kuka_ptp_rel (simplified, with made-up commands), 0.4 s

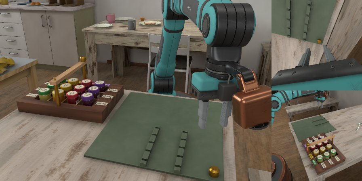R joints -28 31 62 0 87 -9, 858 414 154, 0 -1 -100, -60 80 -1, 43. Camera 1388 472 467, -82 -40 -42, -44 90 -1

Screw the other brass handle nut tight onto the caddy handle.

PTP_REL {A1 -0.35, A2 1.32, A3 4.09, A4 0.20, A5 -5.31, A6 -1.43}
GRIP(43.7)
